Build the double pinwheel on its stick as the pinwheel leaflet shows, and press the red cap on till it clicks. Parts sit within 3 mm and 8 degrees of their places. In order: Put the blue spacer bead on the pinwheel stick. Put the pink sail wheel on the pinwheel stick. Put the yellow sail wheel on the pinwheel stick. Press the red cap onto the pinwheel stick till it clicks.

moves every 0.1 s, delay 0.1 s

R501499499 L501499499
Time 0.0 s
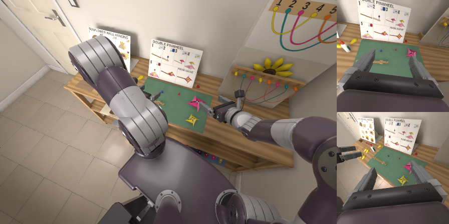C561 R550629333464550579592507538094e563542249 L479646362543550575588495453094e465550305

B500503505
B500509517
R499500500 L499500500 B499518534
B499526549
B498532561
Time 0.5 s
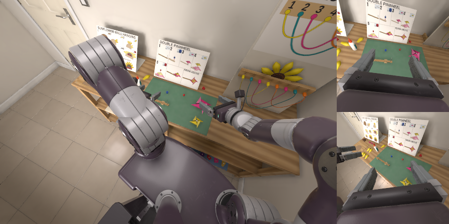C561 R549629333464550579592507538094e563542248 L478646362543550575588495453094e466550306

B497535567
B497537569
B498535566
B498530557
B499523545
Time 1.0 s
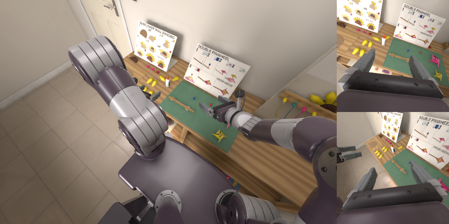C562 R550629332464550579592507538094e565542247 L479647362543550575588495453094e468550304

B499516530
B500507514
hold
hold
hold
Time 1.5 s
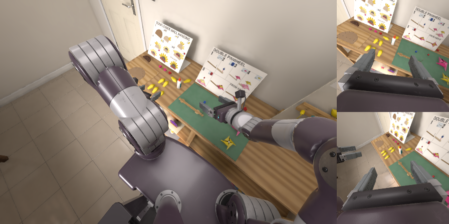C561 R550629332464550579592507538094e562542249 L479646362543550575588495453094e464550305

hold
hold
hold
hold
hold
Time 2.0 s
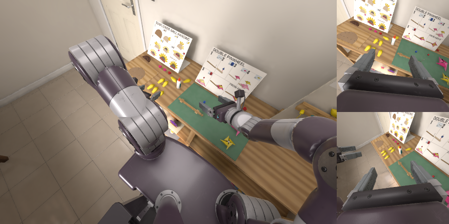C561 R550629333464550579592507538094e563542249 L479647362543550575588495453094e465550305

R504505507
R506512516500501499500
R510519526
R513525534500501499500
R515529539500502499500
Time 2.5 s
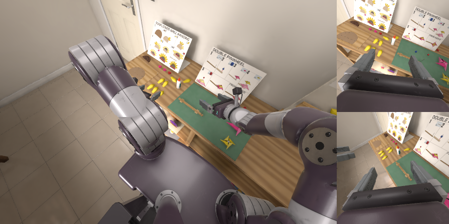C561 R554638345465551579593506537094e566548261 L479646362543550575588495453094e465550305

R516530540500502498500
R516528539500502498500
R516528540500503498500
R516529539500503498500
R516530539500502498500
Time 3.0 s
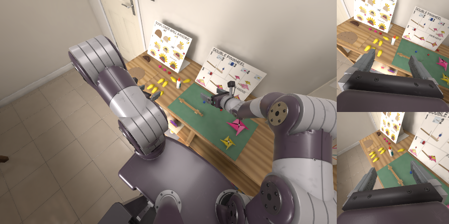C562 R560653365469552579594504534094e571565281 L479647362543550575588495453094e465550305

R516529540500502498500
R516528540500503498500
R516529540500503498500
R515528539501503498500
R514525535501502498500
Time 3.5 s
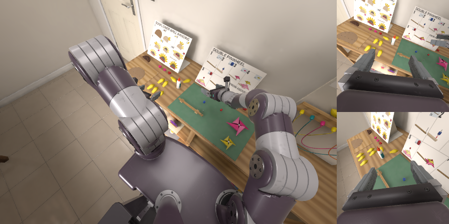C562 R568669386472554579595502532094e574586295 L479647362543550575588495453094e465550305

R513521529500502498500
R510514521
R506507512501502499500
R503502505
hold
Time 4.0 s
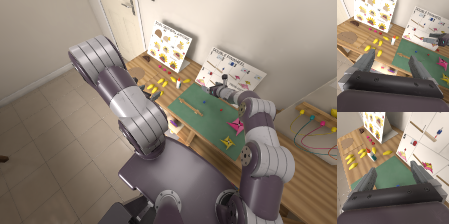C562 R572677396475555580595500530094e575598300 L479647362543550575588495453094e465550305

R501498499
hold
hold
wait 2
R500498498
hold
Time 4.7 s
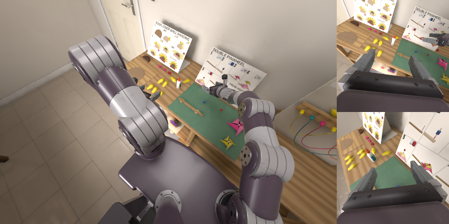C562 R572677396475554580595500530094e575597300 L479647362543550575588495453094e465550305

hold
hold
R501500498 L500501499
R501506498e501507501 L500507499e500508500
R500515499e501515501 L500515498e500516500
R500523499e500523501 L500521498e498522502
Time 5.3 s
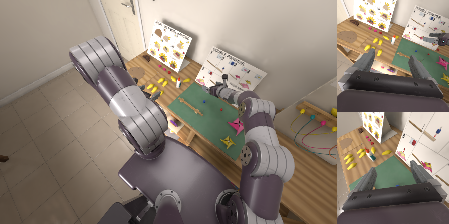C562 R572677396475555580595500530094e575598300 L479647362543550575588495453094e464551305

R500523499e500524501 L500523499e497523503
R500522498e500523500 L500523499e499523502
R500520498e500522500 L500521498e500522500
R500520499e500522500 L500520498e501521499
R500520499e500522500 L501519498e501521499
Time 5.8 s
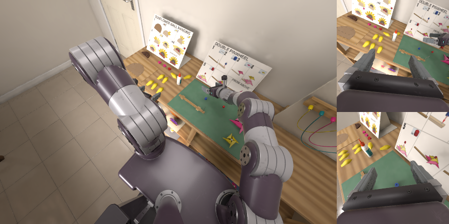C562 R572678396475554580595500530094e575597301 L479648362543550575588495453094e464550306

R500521498e500522500 L501520499e500522500
R501516499e500518499 L500517499e501519499
R500510499e500512499 L500511498e503513496
L500503498
hold
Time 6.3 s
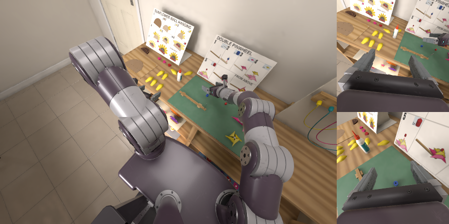C562 R572677396475554580596500530094e575597300 L479647362543550575588495453094e465550304

hold
hold
hold
R501507496500498500500
R501516494500495500500
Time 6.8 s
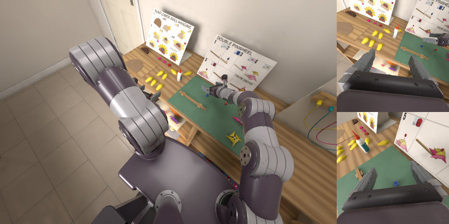C562 R572680396473555579595500532094e576598300 L479647362543550575588495453094e465550305

R501524492500493500500
R500527491500492500460
R500523492500494500460
R501516494500496500473
R500507497
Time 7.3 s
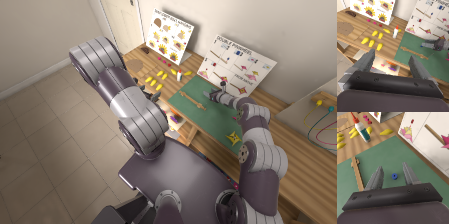C562 R572690393466555576591500541050e579609301 L479647362543550575588495453094e465550305

R500502498
hold
hold
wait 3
R500505499500499500484
R500510499
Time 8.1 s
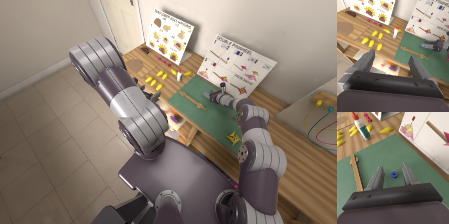C562 R572693393465555576591500542034e580611301 L479647362543550575588495453094e465550305

R500512499
R500510499
R500506499
hold
hold
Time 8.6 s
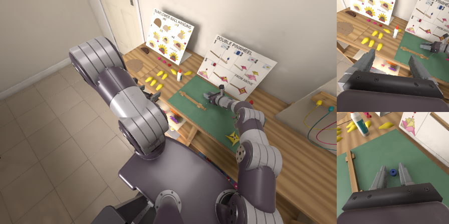C562 R572697393464555576591500543034e580616301 L479647362543550575588495453094e465550305

R500499498501501500466
hold
R500499499500500500500
hold
hold
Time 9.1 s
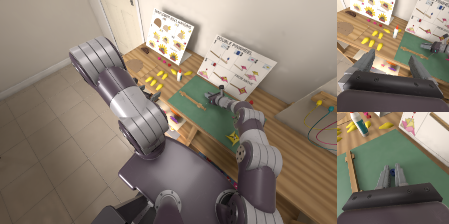C562 R572697393465555576591500542017e579616301 L479647362543550575588495453094e465550305

hold
R500488497
R500476496
R499465493
R498459488
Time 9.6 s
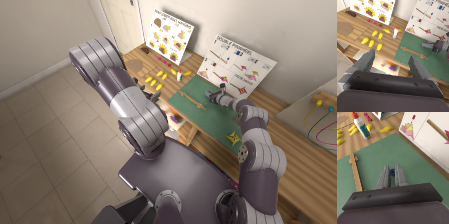C562 R572688391465555576591500542017e579607300 L479647362543550575588495453094e464551305

R495460478
R493468468
R491481460
R490492455499500501500
R490499454
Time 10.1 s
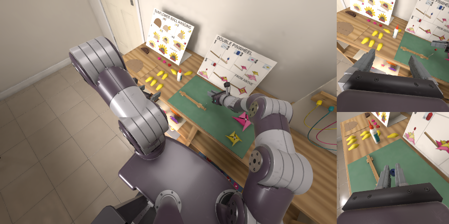C562 R568675373466555577591500541017e578585293 L479647362543550575588495453094e465551305

R491502458
R493502467
R495501477
R497500488
R499500495
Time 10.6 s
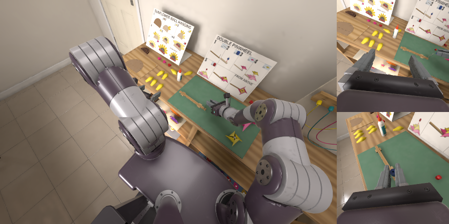C562 R565676360466555576591500541017e577581288 L479647362543550575588495453094e465551305

hold
hold
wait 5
R503498491
R506497484
R505497486
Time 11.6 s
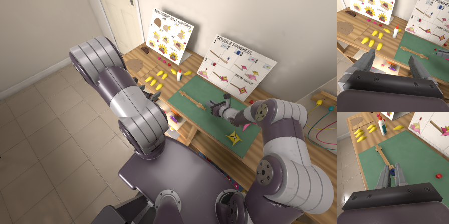C562 R566675358466555576591500541017e578579286 L479647362543550575588495453094e465551305

R503499494
hold
hold
hold
hold
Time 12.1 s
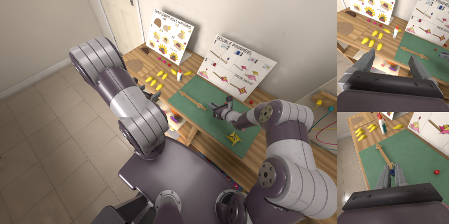C562 R567675356466555576591500541017e579579286 L479647362543550575588495453094e465551305

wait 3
R495500508
R490502516
R489502518500501500500
R491502515
R495502509
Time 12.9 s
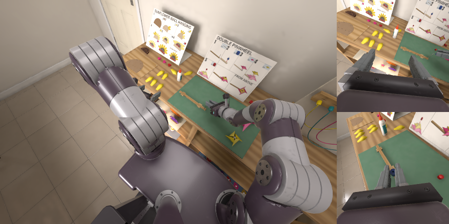C562 R563676362466555576591500541017e575582289 L479647362543550575588495453094e465550305

R499502502
R501503498
R501505498
hold
hold
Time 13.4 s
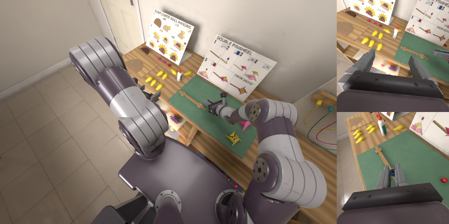C562 R563679364466555576591500540017e575584290 L479647362543550575588495453094e465551305

hold
R500499499
R500501499
R500508499
R500517499
R501524499
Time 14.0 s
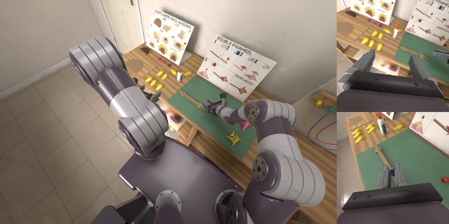C562 R563682364466555576591501540017e575588291 L479647362543550575588495453094e465551305

R501526499
R501523499
R500518499
R500510498
R500504498
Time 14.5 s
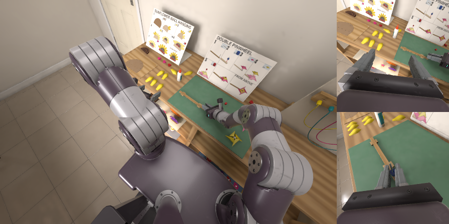C562 R563693364466555576591500540017e576598293 L479647362543550575588495453094e465550305

hold
R500500499500500500519
hold
hold
hold
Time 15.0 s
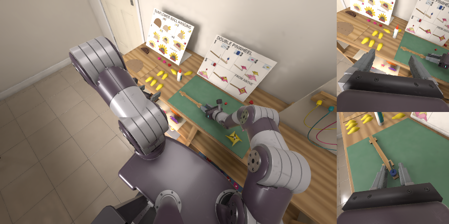C562 R563694364466555576592500540036e576598293 L479647362543550575588495453094e465551305

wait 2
R500486498
R501471498
R503458498
R508453496500499500540
R523462490500497500540
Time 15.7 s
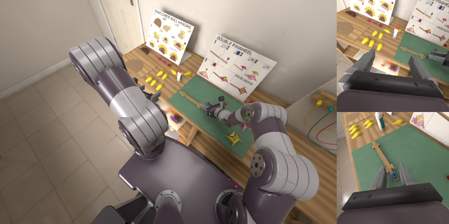C562 R564679364466555576591500540053e576584289 L479647362543550575588495453094e465551305

R538478485500495500540
R547495483499494500518
R550509481499494500500
R550515481499494499500
R549515481499494499500
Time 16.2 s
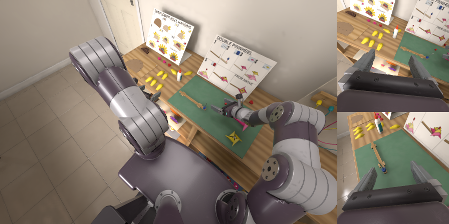C562 R587677356459556572587500549094e593584284 L479647362543550575588495453094e464551305

R549515481499495499500
R548516481499495499500
R549516481499495499500
R549515481499495499500
R546514483500496499500
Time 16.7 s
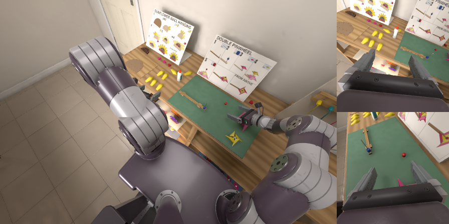C562 R612686346452557566581501559094e611597278 L479647362543550575588495453094e464551305

R541513485500496499500
R530509488499497499500
R518505493
R508502497500500499500
R502500499
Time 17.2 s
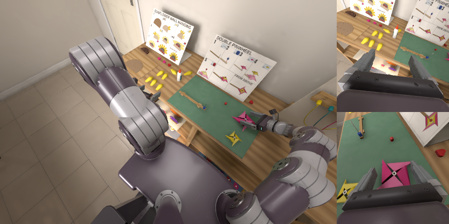C561 R626690341449558564578501562094e618607274 L478647362543550575588495453094e464550305

hold
hold
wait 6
R499499500
hold
hold
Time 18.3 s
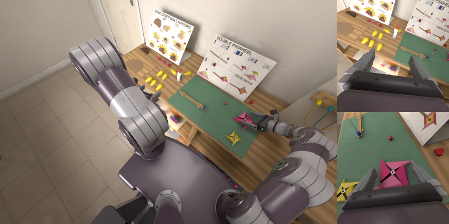C562 R626690341449558564578500562094e618607274 L479647362543550575588495453094e464550305

hold
R497505500
R494511501
R495513501
R498511500
R500506499
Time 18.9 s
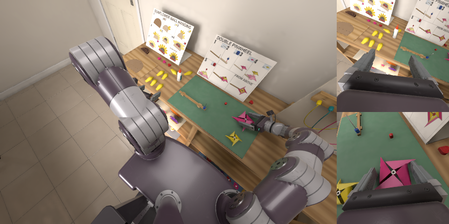C562 R625695342449558563578500562094e618611274 L479647362543550575588495453094e464550305

hold
hold
R500499500500500500494
hold
R500500499500500500494
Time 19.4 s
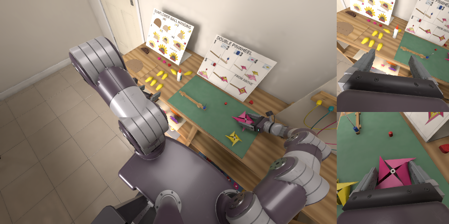C562 R625696342449558563578500562088e618612274 L479647362543550575588495453094e464551305

hold
R499499499500500500494
hold
R499499499501500500494
R500499499
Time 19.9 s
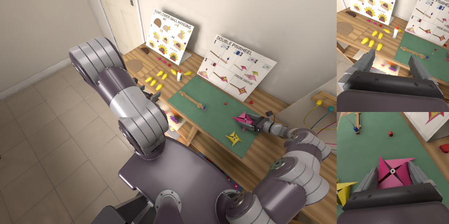C562 R625696342449558564578500562082e618612274 L479647362543550575588495453094e464551305

hold
hold
R494487500
R487474501500501500500
R474468502499502500500
R463469504500504501500
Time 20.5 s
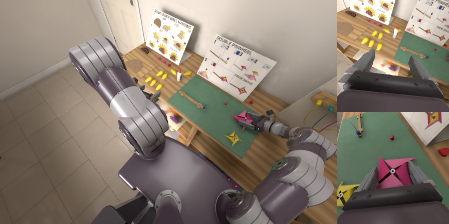C562 R620688342451558565580500560082e615601275 L478647362543550575588495453094e464551305

R454476506500507501500
R449485507500509501500
R446490506500510501500
R447492506500510501500
R447492506500510501500
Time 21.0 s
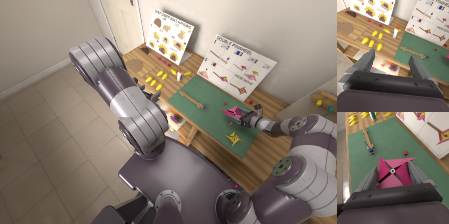C562 R594680346463558572589500546082e598584279 L479647362543550575588495453094e464551305

R448491505500509500500
R450491505500509500500
R454492505500509501500
R465494503500507501500
R479496502500504501500
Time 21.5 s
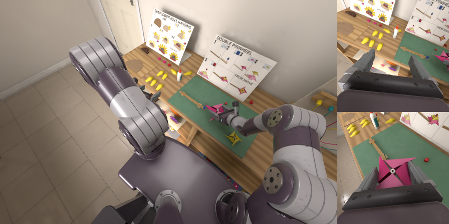C562 R571676349475558577595500530082e578577281 L479647362543550575588495453094e465550305

R490498500
hold
Re501496508
hold
R500499500
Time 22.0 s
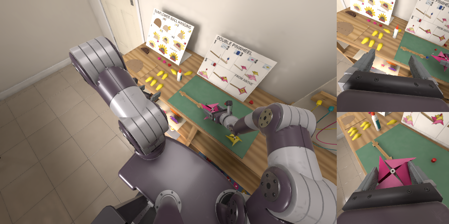C561 R568676349476559577596501529082e576576282 L479647362543550575588495453094e465551305

hold
hold
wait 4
R501499498
hold
hold
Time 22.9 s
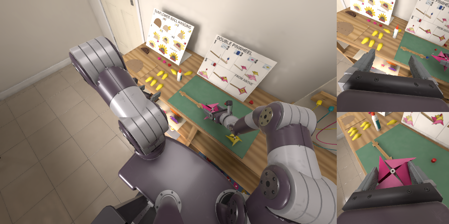C562 R568676349476558577596501529082e576576282 L479647362543550575588495453094e465551305

hold
R497499509e497500508 Le500500499
R494500519500501499500
R492500526
R492500529
R493499525
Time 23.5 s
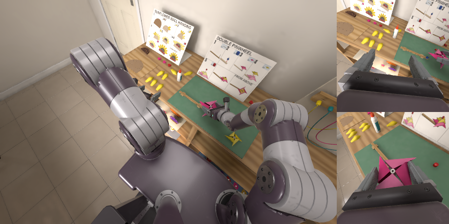C562 R565677360476559577596501529082e573579287 L479648362543550575588495453094e465551305

R495499517
R498500508
R499502502
R500504499
R501505498
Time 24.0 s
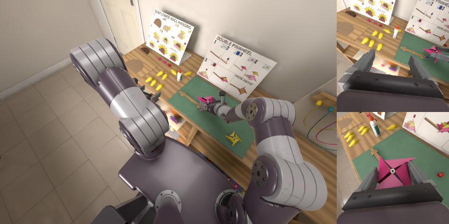C562 R563678365477559577596500528082e571581290 L479648362543550575588495453094e465551305

R501503499
hold
hold
R500499498
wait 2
R500511499
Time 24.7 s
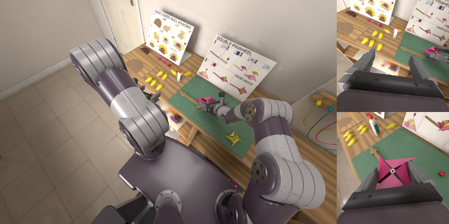C562 R563679365477559577596500528082e571582290 L479648362543550575588495453094e465551305

R500522499
R500526499
R500523498
R500514498
R500506498
